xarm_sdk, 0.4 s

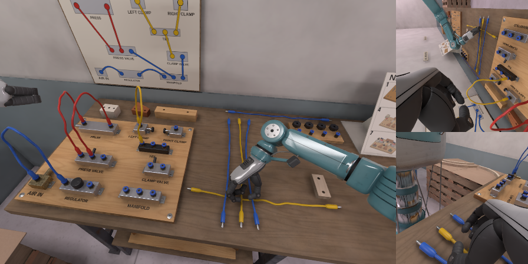R 359 -180 34, -50 -2 -86, -5 100 0, 11, tips 18 29 106, 18 65 107, 7 44 74. L 526 315 336, 75 -15 -64, 20 98 0, 0, tips 18 -36 106, 18 -58 108, 7 -43 74. Base. Head -7 46. Camera 134 -10 585, 69 -9 -72, -13 -99 0
right.set_servo_cartesian([359.5, -179.6, 33.9, 179.8, -30.3, -177.0])
right.set_gripper_position(98)
right.move_thumb(17.6, 28.8, 106.3)
right.move_index(17.6, 65.5, 107.4)
right.move_middle(6.6, 44.1, 73.8)
left.set_servo_cartesian([526.0, 315.4, 335.7, 179.8, 50.3, 168.5])
left.set_gripper_position(0)
left.move_thumb(17.8, -36.2, 106.3)
left.move_index(18.4, -57.6, 107.9)
left.move_middle(6.5, -43.2, 73.9)
base.move(0.0, 0.0, 0.0)
head.move(-7.3, 45.9)

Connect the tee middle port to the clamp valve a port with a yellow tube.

right.set_servo_cartesian([355.3, -175.8, 21.9, 179.8, -29.9, -177.0])
right.set_gripper_position(101)
right.move_thumb(17.8, 28.6, 106.2)
right.move_index(17.6, 65.1, 107.2)
right.move_middle(6.5, 44.1, 73.9)
left.set_servo_cartesian([526.1, 315.4, 335.7, 179.9, 50.3, 168.5])
left.move_thumb(17.8, -36.1, 106.8)
left.move_index(19.1, -57.9, 108.3)
left.move_middle(6.5, -43.2, 74.0)
base.move(0.1, 0.2, 0.0)
